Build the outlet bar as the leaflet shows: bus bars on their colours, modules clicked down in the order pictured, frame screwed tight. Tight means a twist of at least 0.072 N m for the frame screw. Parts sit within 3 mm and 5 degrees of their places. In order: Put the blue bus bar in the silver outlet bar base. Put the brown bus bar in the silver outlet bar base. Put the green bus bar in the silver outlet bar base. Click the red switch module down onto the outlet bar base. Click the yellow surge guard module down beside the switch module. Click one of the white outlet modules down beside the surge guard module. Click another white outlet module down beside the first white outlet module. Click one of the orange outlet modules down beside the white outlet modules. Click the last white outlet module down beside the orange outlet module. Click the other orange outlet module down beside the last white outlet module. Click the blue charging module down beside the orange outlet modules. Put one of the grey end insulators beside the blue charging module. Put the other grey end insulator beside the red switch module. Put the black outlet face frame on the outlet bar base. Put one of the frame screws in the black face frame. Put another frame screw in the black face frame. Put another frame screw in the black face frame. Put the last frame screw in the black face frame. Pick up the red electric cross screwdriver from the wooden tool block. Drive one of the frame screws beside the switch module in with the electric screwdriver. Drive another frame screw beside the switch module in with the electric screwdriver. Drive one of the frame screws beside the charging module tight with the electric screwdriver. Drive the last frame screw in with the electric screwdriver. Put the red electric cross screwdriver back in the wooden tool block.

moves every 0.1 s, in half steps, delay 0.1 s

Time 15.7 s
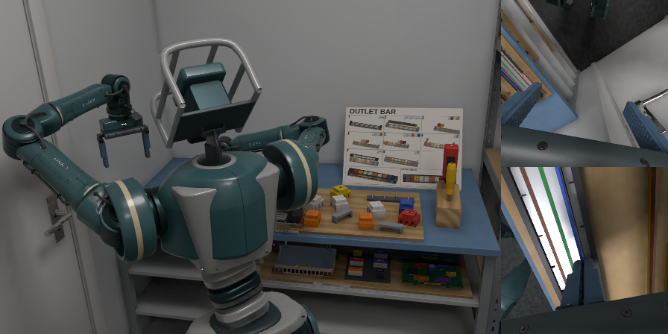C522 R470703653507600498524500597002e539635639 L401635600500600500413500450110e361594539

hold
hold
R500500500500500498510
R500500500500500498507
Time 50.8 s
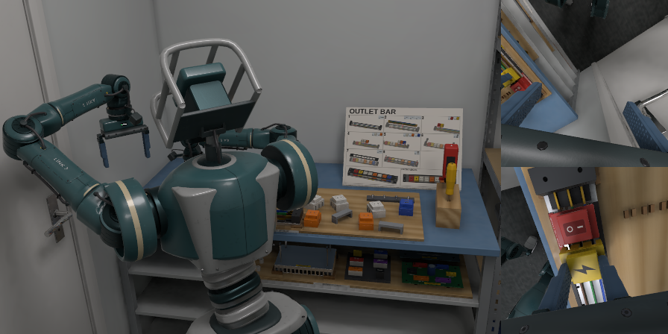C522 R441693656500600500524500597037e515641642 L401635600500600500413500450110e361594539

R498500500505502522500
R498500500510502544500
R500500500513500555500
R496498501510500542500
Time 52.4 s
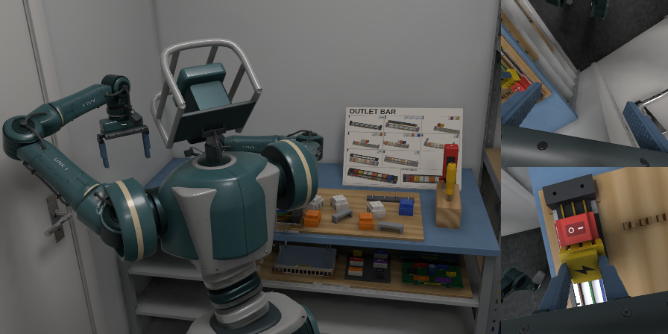C522 R441695656465593508524500597037e535647640 L401636600500600500413500450110e361594539

hold
hold
R496500501500500500500
R496502501499500489500
R493504502494500476500
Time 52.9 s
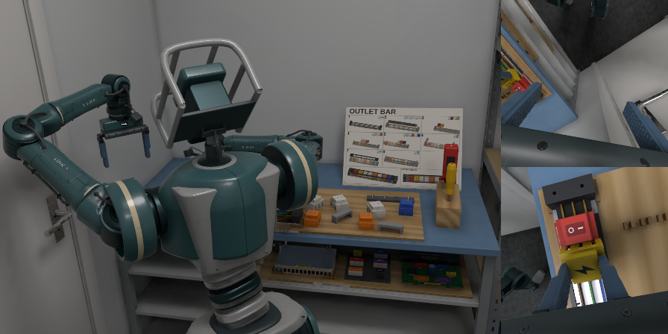C522 R441695656466594508524500597037e533646640 L401635600500600500413500450110e361594539

R494506500492500467500
R494510500492500465500
R496514501492498465500
R496518499491498463500
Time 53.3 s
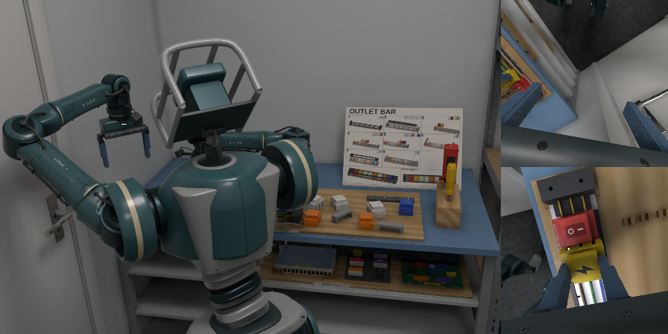C522 R440693656487599503524500597037e520643642 L401635600500600500413500450110e361594539

R498520500491498463500
R500524498494498474500
R502528499
R504534499
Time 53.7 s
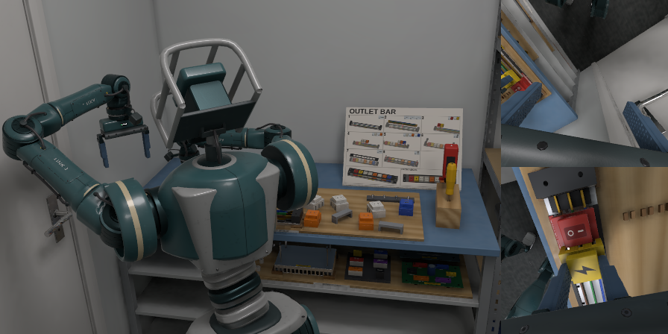C522 R439693656506600500524499597037e510641642 L401635600500600500413500450110e361594539

R502536499
R497502503500500500500
R500502500499500498500
hold
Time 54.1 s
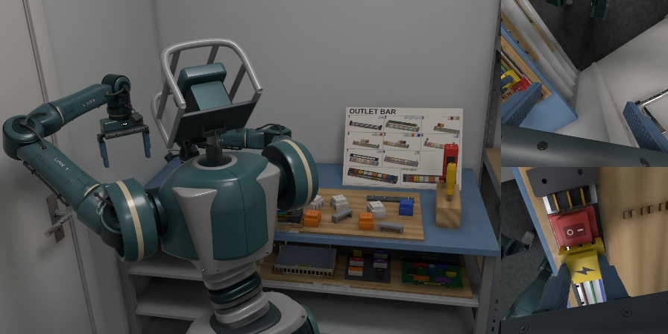C522 R440693657506600499523499597037e510641642 L401636600500600500413500450110e361595539

R499502498
hold
hold
hold
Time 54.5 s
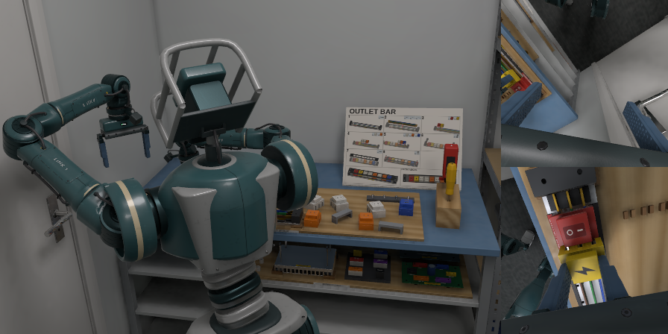C522 R440693656507600499524499597037e510641642 L401635600500600500413500450110e361594539

R501502494496500491500
R504504491493498480500
R506506493493498478500
R504508499
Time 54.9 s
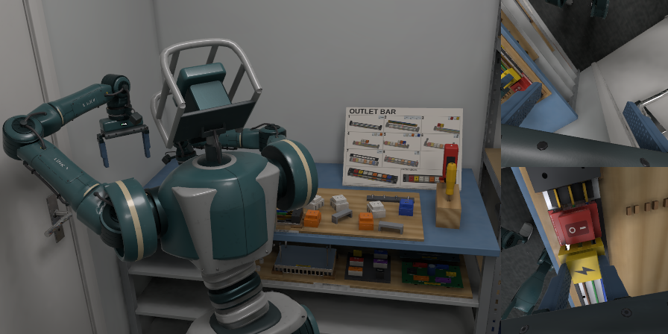C522 R440694655517598496523500597037e505640641 L401635600500600500413500450110e361594539

R502506500
R500508500
R500512500
R500512500
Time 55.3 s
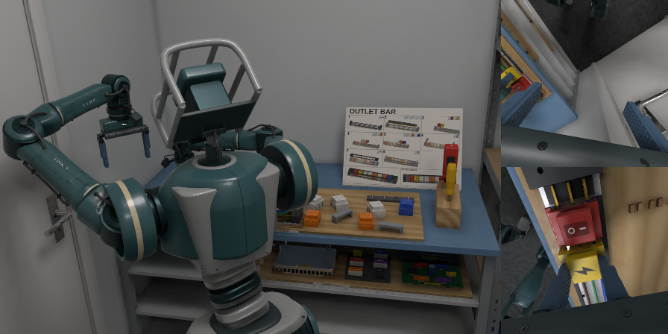C522 R440695655518598496523500597037e504641641 L401635600500600500413500450110e361594539

R500516500
R500520500
R502526500
R502530500
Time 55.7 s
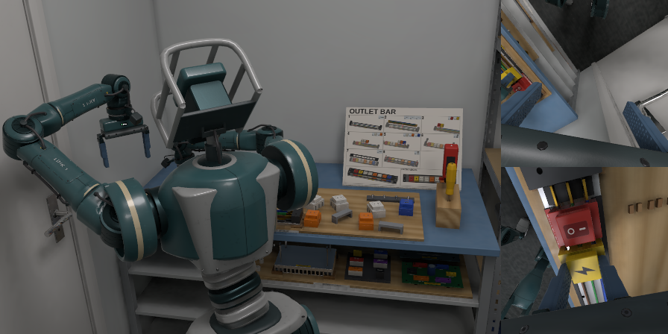C522 R440695655518598497523499597037e505641641 L401635600500600500413500450110e361594539

R502536500
R499502504500500500500
R500502502496500499500
hold
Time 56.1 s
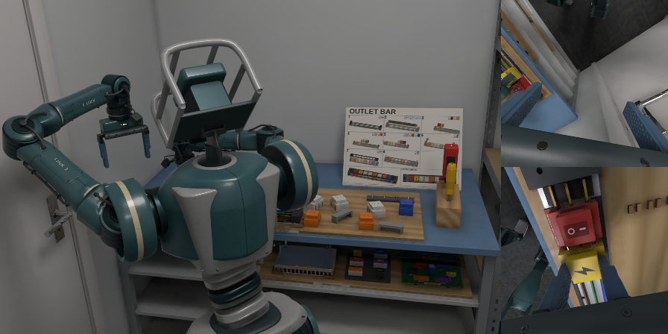C522 R440695656518598497523499597037e505641641 L401636600500600500413500450110e361595539

hold
hold
hold
hold
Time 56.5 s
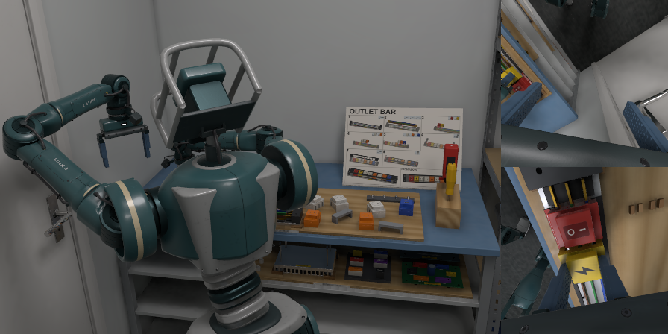C522 R440696655518598496523500597037e505641641 L401635600500600500413500450110e361594539

R502500500498500500500
R501502502
R501504502500498500500
R502506500
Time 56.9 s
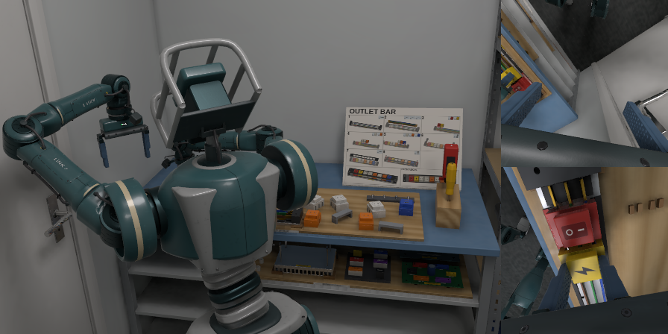C522 R441696656518598496522500597037e505641641 L401635600500600500413500450110e361594539

R502508500
R500510502
R500512502
R500512500
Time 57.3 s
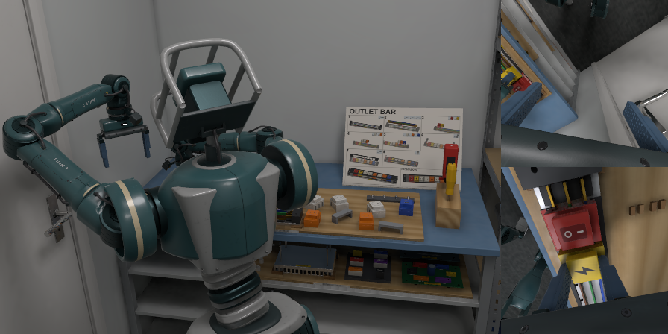C522 R441698656518598496522500598037e505642641 L401635600500600500413500450110e361594539

R500512500
R502514500
R502520500
R502524500
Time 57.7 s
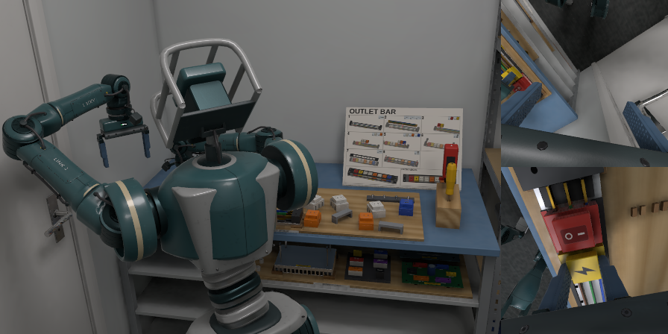C522 R441698656518598496522500598037e504642641 L401635600500600500413500450110e361594539

R502530500
R504534501
R506536500
R500502502500500500500
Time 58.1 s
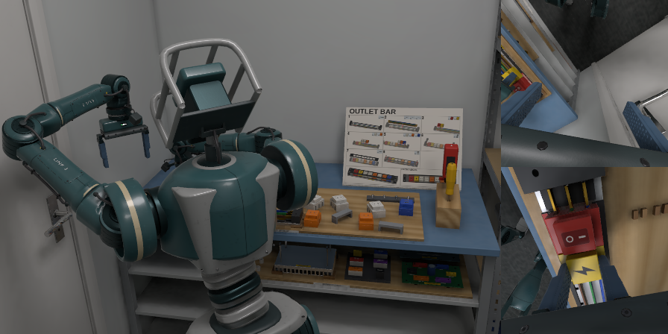C522 R440699656517598496521500598037e504643641 L401635600500600500413500450110e361594539

hold
hold
hold
hold
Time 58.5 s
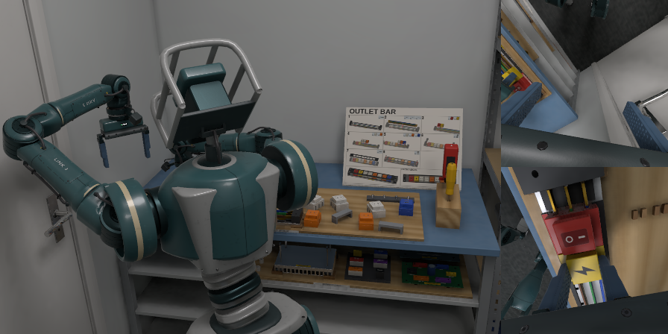C522 R440699656517598495522501598037e504643641 L401635600500600500413500450110e361594539

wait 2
R503504503
hold
R505506503500502498500
R504510501
hold
R504512499
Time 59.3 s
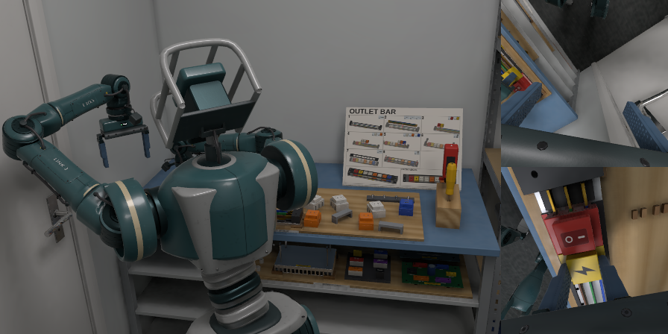C522 R440699656517598495523501597037e504643641 L401635600500600500413500450110e361594539

R504516499
R504520501
R504526501
R504530501
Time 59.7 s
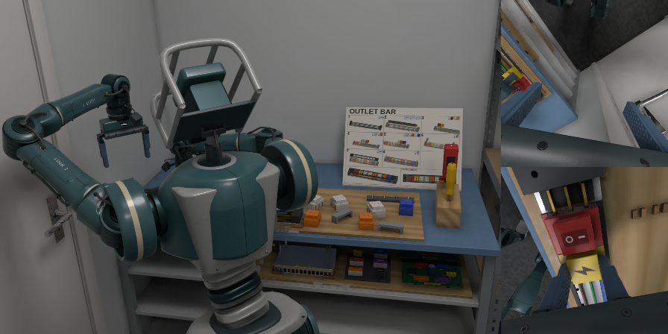C522 R440699656517599497523500597037e504643641 L401635600500600500413500450110e361594539

R504534501
R504540501
R501504502498500500500
hold
hold
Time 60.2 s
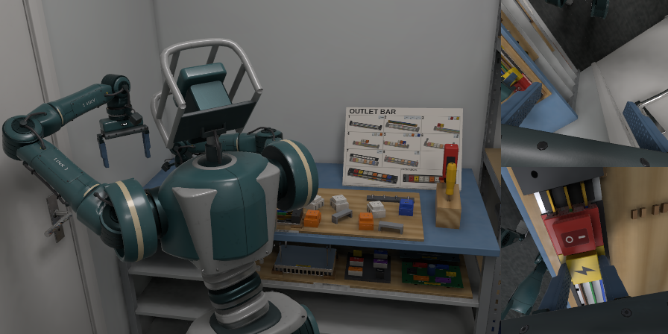C522 R440699656517599496523500597037e504643641 L401636600500600500413500450110e361595539

hold
hold
hold
R504504501499498498500
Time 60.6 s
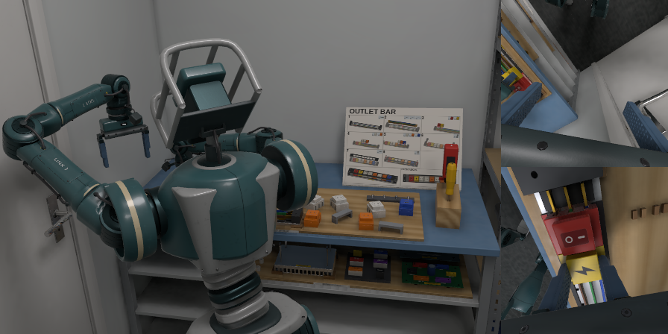C522 R440699656517599496523501597037e504643641 L401635600500600500413500450110e361594539

R504510499
R504514499
R504520499
R504524501
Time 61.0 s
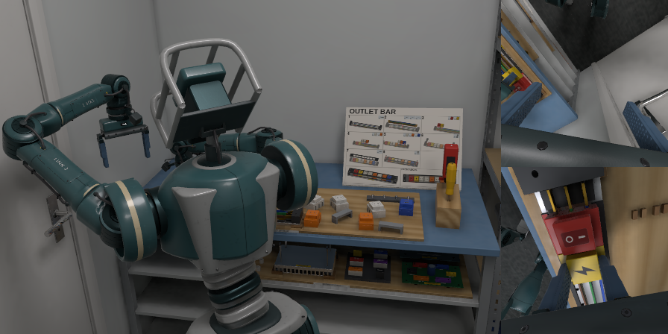C522 R440699656516599496522500597037e504643641 L401635600500600500413500450110e361594539

R504528501
R504534499
R504538499
R504544499
R504548499
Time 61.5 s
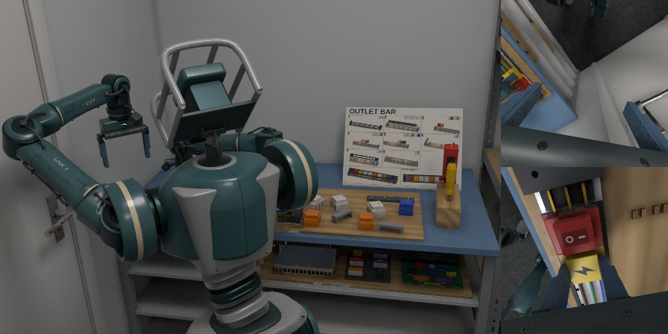C522 R440699656517599496523500597037e504643641 L401635599500600500413500450110e361594539

R499504504498500500500
R501504502
hold
hold
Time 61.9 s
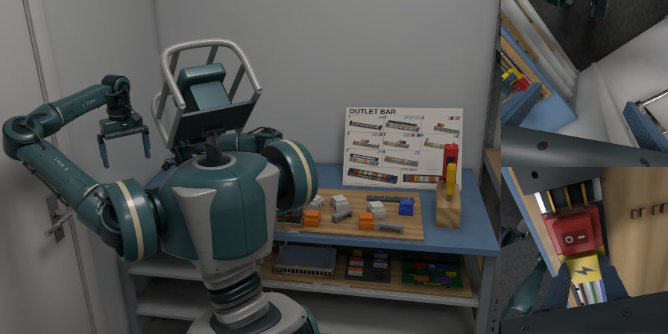C522 R440699656517599495523501597037e505643641 L401636600500600500413500450110e361595539

hold
L500502502
R502506500499500498500
R504510499
R504514499
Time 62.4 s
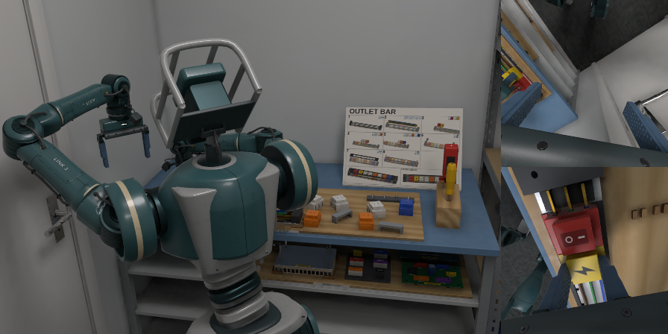C522 R440699656517599495523501597037e504643641 L401635600500600500413500450110e361594539

R504520499
R504524499
R504528499
R504534499
R504538499
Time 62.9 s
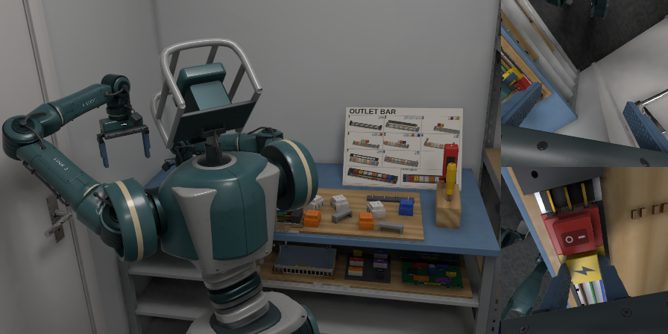C522 R440699656516599496523500597037e505643641 L401635600500600500413500450110e361594539

R504544499
R504548499
hold
R499504506500500500500
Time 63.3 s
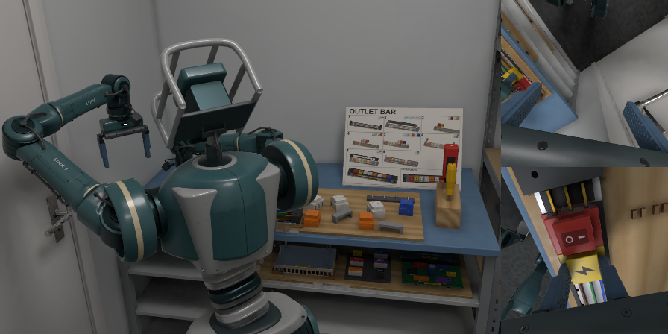C522 R440699656516599496523500597037e504643641 L401635599500600500413500450110e361594539

hold
hold
hold
hold
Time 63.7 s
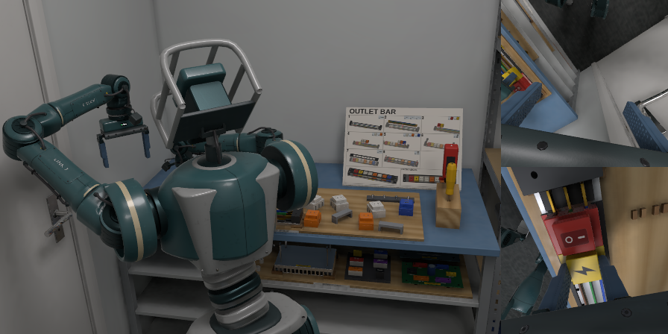C522 R440699656516599496523501597037e504643641 L401635600500600500413500450110e361594539

hold
hold
R499506504503500505500
R501506502503500511500
R501508502505500514500
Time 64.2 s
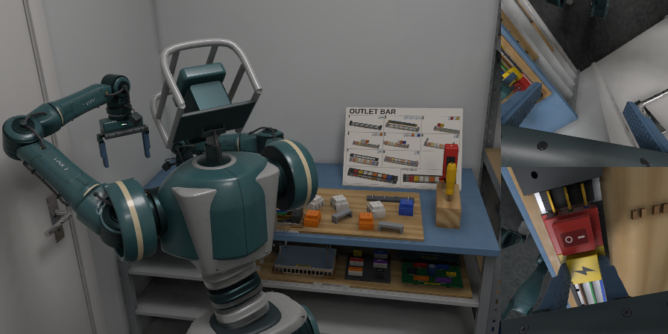C522 R440699656513599496523501597037e507643641 L401635600500600500413500450110e361594539

R501512502
R500516502
R500522502
R500526502
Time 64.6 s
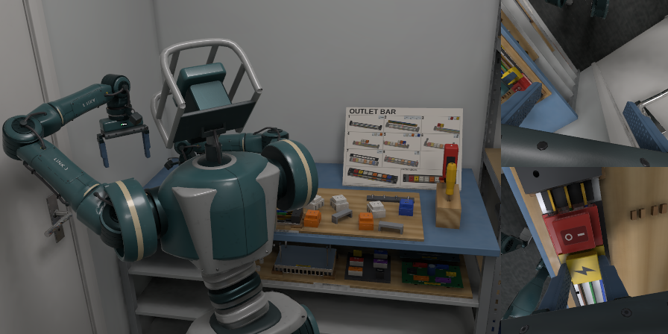C522 R440699656510600498523500597037e509644641 L401635600500600500413500450110e361594539

R499530504
R499534504
R499538504
R499540504
R499504504
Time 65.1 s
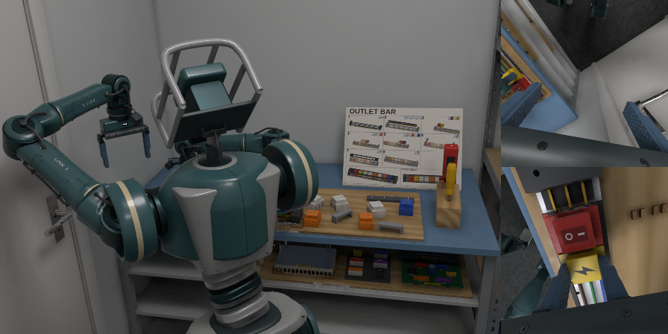C522 R440699656509600498523500597037e509644641 L401635599499600500413500450110e361594539

hold
hold
hold
hold
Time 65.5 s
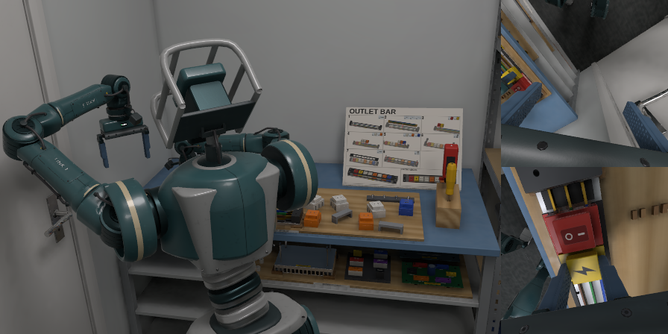C522 R440699656509600498523500597037e509644641 L401635600500600500413500450110e361594539

hold
R500502502500500500500
hold
hold
hold
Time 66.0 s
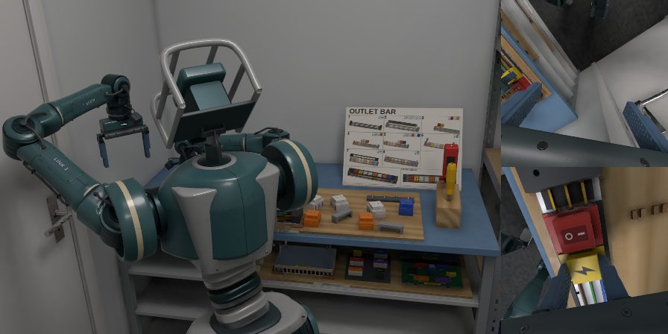C522 R440699656509600498523500597037e510644642 L401635600500600500413500450110e361594539

R500500500500500500500
hold
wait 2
R500500500500500500513
hold
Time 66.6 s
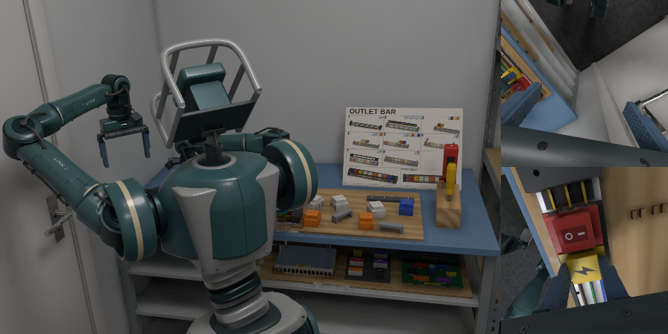C522 R440699656509600498523500597038e510644642 L401636600500600500413500450110e361594539

hold
hold
hold
R500486502499500498500
R503472503499500498506
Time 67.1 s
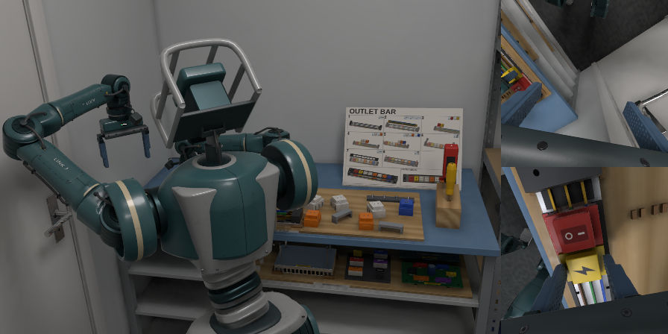C522 R440699656509600498523500597050e510643642 L401636600500600500413500450110e361594539

R544472505500506500500
R596482506501514502500
R628490508501520502500
R632496507501522502500
